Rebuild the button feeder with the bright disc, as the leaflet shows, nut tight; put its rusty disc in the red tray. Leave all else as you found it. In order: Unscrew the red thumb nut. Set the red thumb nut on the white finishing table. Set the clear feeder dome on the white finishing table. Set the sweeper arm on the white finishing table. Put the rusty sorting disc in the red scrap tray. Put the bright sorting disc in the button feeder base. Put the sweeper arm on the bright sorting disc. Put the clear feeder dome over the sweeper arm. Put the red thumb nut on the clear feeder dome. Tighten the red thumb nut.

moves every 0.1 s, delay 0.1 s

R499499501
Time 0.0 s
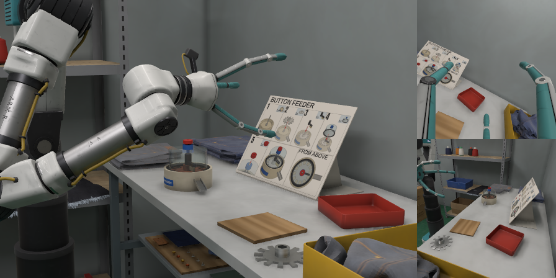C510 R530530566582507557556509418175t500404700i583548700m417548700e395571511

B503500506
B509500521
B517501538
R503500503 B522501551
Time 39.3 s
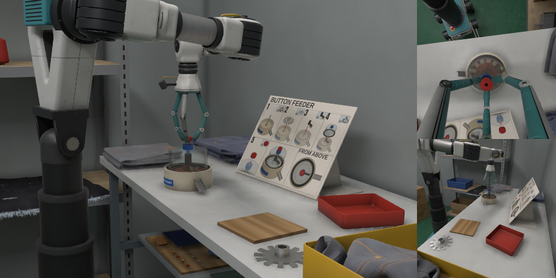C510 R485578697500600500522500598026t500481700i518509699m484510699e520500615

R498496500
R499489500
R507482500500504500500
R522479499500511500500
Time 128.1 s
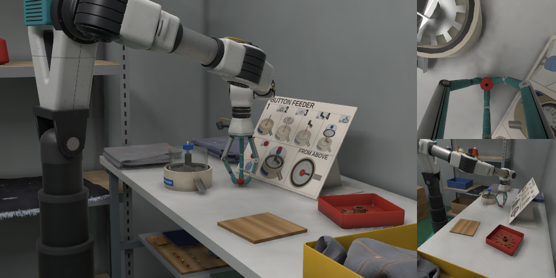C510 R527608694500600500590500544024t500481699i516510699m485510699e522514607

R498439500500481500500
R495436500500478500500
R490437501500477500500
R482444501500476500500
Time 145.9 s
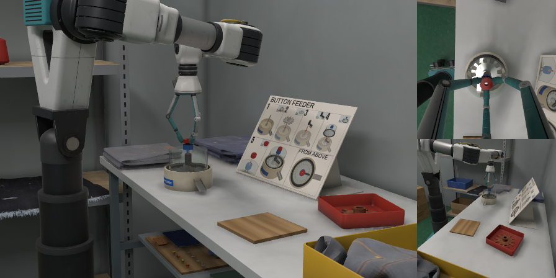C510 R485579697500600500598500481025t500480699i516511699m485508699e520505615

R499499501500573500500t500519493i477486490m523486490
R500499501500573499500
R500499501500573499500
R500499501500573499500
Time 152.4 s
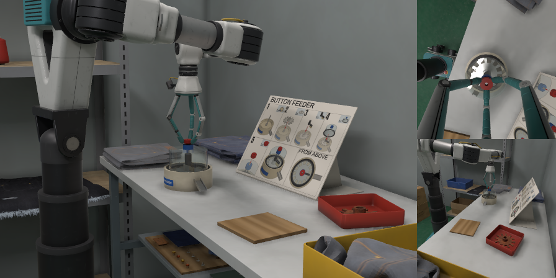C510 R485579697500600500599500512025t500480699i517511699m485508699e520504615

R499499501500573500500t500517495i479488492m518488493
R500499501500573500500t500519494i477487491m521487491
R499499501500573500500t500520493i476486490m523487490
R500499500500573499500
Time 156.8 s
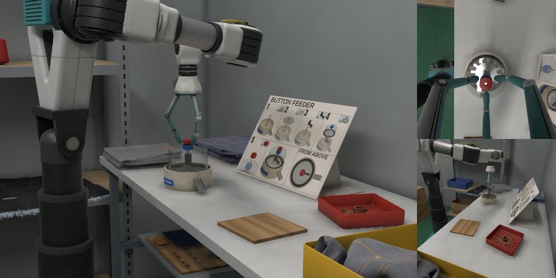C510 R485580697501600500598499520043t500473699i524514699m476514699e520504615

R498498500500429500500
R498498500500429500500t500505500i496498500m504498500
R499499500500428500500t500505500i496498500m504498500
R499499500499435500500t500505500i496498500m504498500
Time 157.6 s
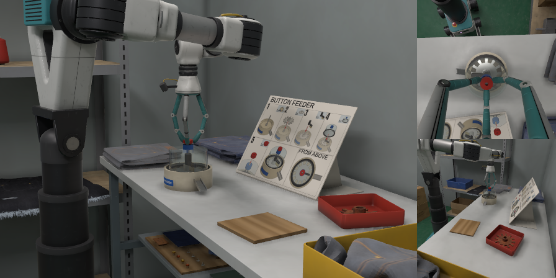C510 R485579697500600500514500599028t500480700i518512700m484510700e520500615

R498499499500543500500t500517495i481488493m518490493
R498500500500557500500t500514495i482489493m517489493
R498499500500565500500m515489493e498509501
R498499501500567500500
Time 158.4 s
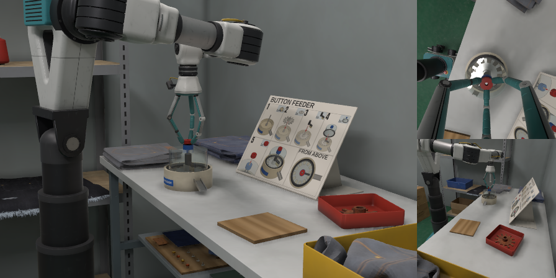C510 R485580697500600500600500503025t500481699i516511699m485509699e520504615

R499499501500568500500t500520493i478486490m523486490
R499499501500568499500i478486491
R500499501500568499500
R500499501500568499500i479486491
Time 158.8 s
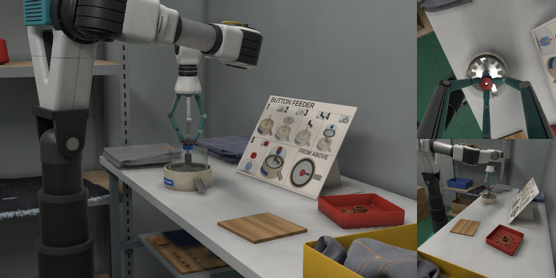C510 R485580697500600500580500440024t500481699i515511699m485509699e519506615

R500499501500568500500e498511499
R500499501500568500500
R501499501500568500500
R501499501500562499500
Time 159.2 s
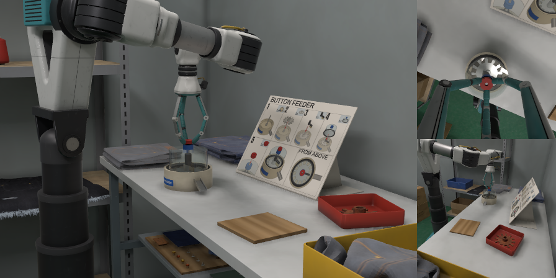C510 R485580697499600500516500401024t500481699i515511699m485509699e519509615

R501499500500551499500
R501499500500535499500
hold
hold
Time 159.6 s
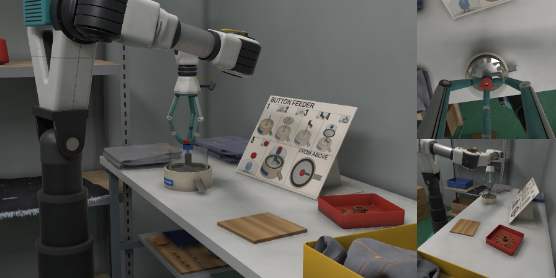C510 R485580697500600500470500405024t500482699i515512699m484509699e518511614

hold
R501499500500501500500
Ri480484491m523486490
hold
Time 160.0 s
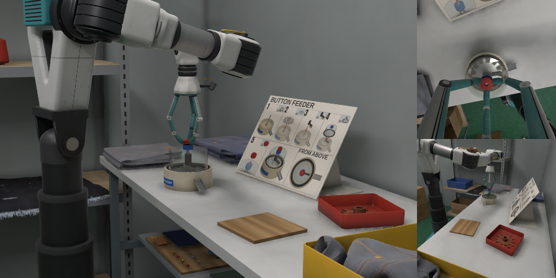C510 R485580697500600500467500405024t500482699i515512699m485509699e518511614

R501499500500502499500
R501499500500512499500
R501499500500524499500
R501499500500533500500
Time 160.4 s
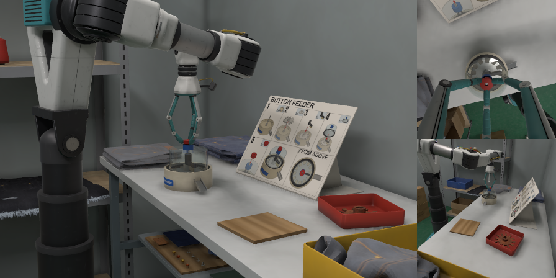C510 R485580697500600500453500412024t500482699i515511699m485510699e518511614

R501499500500537500500
R501499499500538500500
R501499499499539499500
R501499499499539499500i479484491m522484490
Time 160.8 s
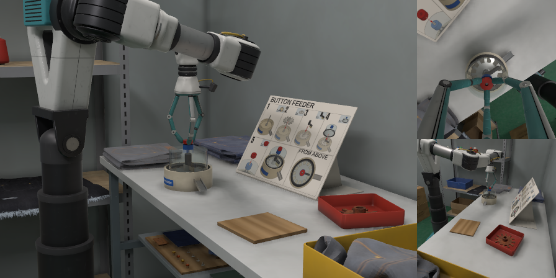C510 R485580697500600501424500435024t500482699i516511699m485510699e518513614

R501499499499538499500e496509500
R501499499500533500500
R501499499500528500500i477486490m521482490
R501499498500524500500
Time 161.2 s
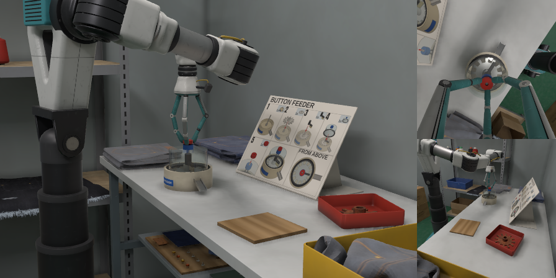C510 R485580698500600500404500472025t500482698i518509699m487511699e517515614

R501499498499522499500i475488490m519481490
R501499498499522499500
R501499498500521499500i474489490m519480490
R501499498500517500500
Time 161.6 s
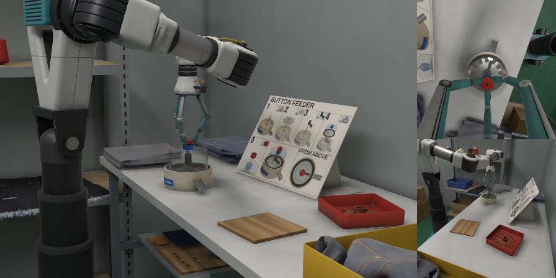C510 R485580698500600500400500495024t500483698i519509699m486509699e516516614

R500499497500513500500t500518495i472491490
R500499497500509500500
R499499497499508499500
R499499497499508500500t500517494i471492489
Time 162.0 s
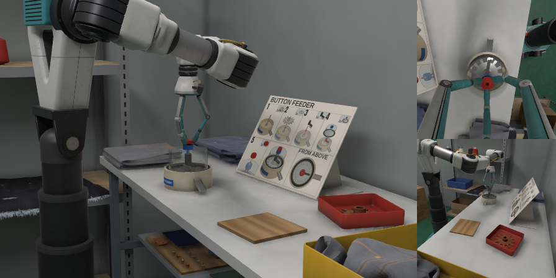C510 R485580698500600501400500505024t500483699i519509699m486509699e516517614

R499499497499508500500
R499499497500508500500i471493489
R499499497500507500500i470494489
R499499497500507500500
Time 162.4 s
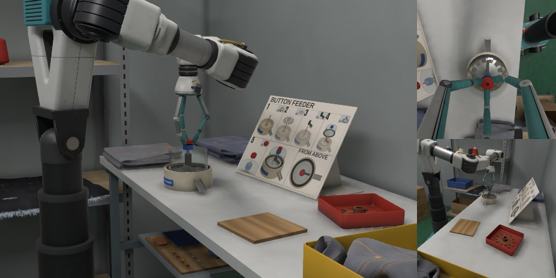C510 R485580698500600501401500513024t500483698i519509699m486510699e516517614

R499499497499507500500
R498499498499508500500i469495489
R498499498499508500500
R498499498500508500500
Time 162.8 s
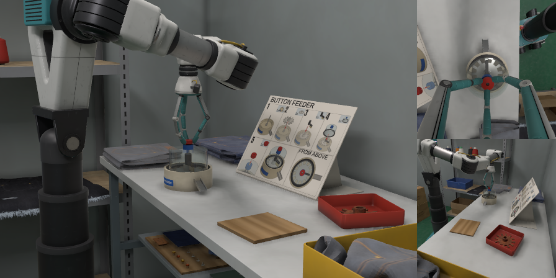C510 R485580698500600500402500522024t500483698i519510699m486510699e516518614

R498499498500508500500
R498499498500507500500t500516495i468497489m519480490
R498499498500507500500
R499499500500500500500
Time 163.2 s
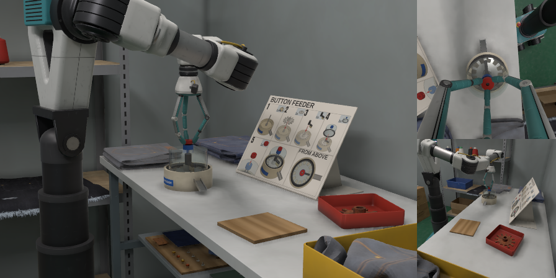C510 R486580698500600500404500528024t500483698i519510699m486510699e516518614

hold
Ri467498489m519479490
hold
hold
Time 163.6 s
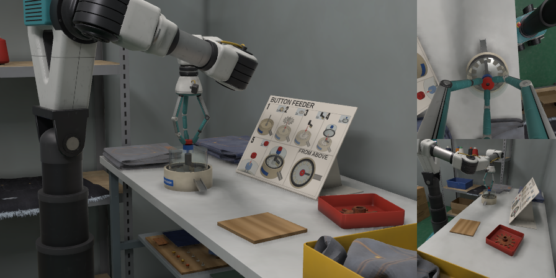C510 R486580698500600500403500526024t500484698i519510699m486510699e516518614

Rt500515495i470494489m520483490
Rt500507498i485497496m509491496
Rt500499500i500500501m500500501
R498499499i500501500m499500500
Rt500498500i500502500m498500500
Rt500498500i501502499m498501499
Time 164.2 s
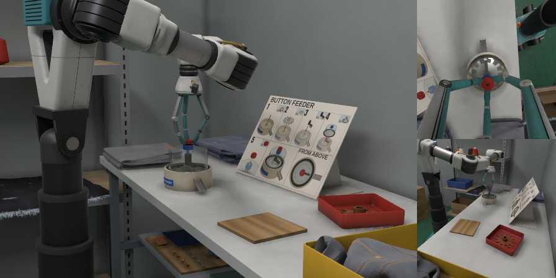C510 R486580698500600500404500526029t500481699i521511700m484511699e516518614

Rt500497500i502502500m498501500
Rt500491500i506503500m492504500
Ri504502500
Rt500494501
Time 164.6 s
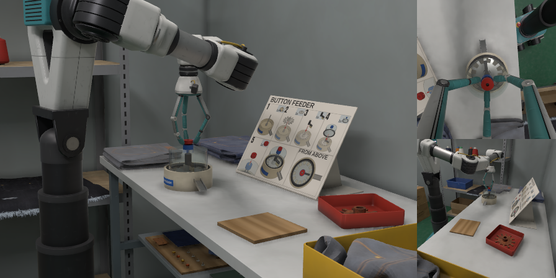C510 R485580697500600500404500527044t500472699i525514700m476515699e516518614

hold
R499495501t500494501i505503500m494502501
R498489501t500489500i510506500m490505500
R498479499501499499500t500484500i513508500m486507500
R497471496503497498500t500488500i510506500m489506500
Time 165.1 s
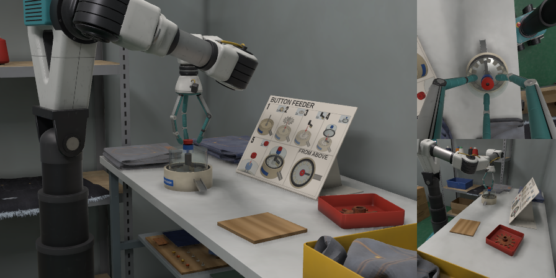C510 R485577698500600501404500527066t500460700i534519700m466520699e516517614

R496469491506494495500
R494472486510490492500
R493477483513487490500i501501500
R492480481514485489500
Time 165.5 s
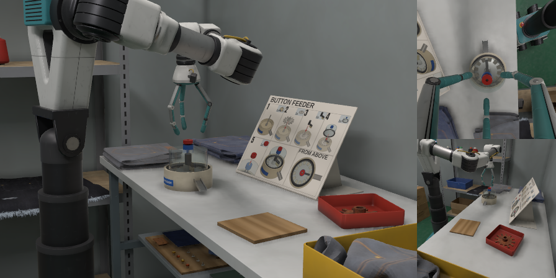C510 R485568695507599511402505518079t500454700i540523700m460523700e521513610

R492482480514485489500
R492482480514485489500
R492483479515484489500
R492483479515484489500
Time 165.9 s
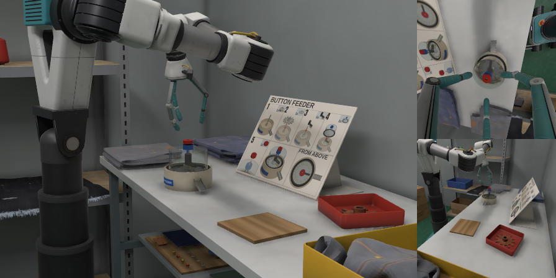C510 R483562689516594529401516502079t500454700i540523700m460523700e527511601

R492483479515484489500
R492483480515485489500
R493484480515485489500
R493484480515485489500
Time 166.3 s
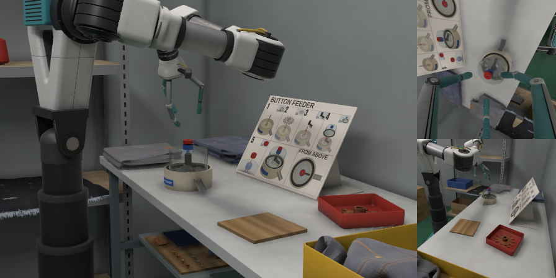C510 R482556684521585548405529489079t500454700i540523700m460523700e532510590

R493485481513486490500
R494486484512487491500
R495490489509490493500
R497493494
